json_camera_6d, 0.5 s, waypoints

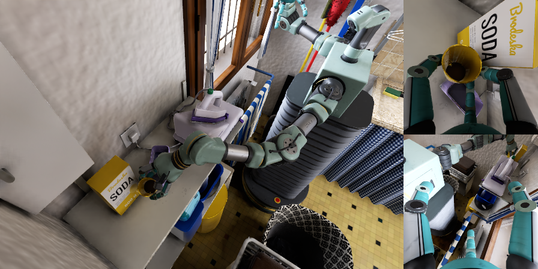R 390 -554 947, -17 98 -10, -92 -12 38, 142, tips 0 -82 147, 71 41 147, -71 41 147. L -180 148 670, -74 47 48, -66 -40 -63, 45, tips 0 16 146, 49 -29 149, -15 -10 146. Camera 739, 2 -62 -79
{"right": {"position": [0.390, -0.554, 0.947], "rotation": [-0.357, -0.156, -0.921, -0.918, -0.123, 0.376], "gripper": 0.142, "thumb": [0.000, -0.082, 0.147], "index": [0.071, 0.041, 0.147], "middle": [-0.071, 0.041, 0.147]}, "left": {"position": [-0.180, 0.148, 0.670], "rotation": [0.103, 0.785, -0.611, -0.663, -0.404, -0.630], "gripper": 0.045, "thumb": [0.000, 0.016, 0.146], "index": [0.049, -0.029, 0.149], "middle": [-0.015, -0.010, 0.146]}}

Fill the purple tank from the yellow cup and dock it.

{"right": {"position": [0.390, -0.554, 0.947], "rotation": [-0.356, -0.156, -0.922, -0.919, -0.124, 0.375], "gripper": 0.142, "thumb": [0.000, -0.082, 0.147], "index": [0.071, 0.041, 0.147], "middle": [-0.071, 0.041, 0.147]}, "left": {"position": [-0.202, 0.242, 0.665], "rotation": [0.056, 0.497, -0.866, -0.658, -0.634, -0.406], "gripper": 0.031, "thumb": [0.000, 0.011, 0.144], "index": [0.037, -0.020, 0.148], "middle": [-0.013, -0.010, 0.145]}}
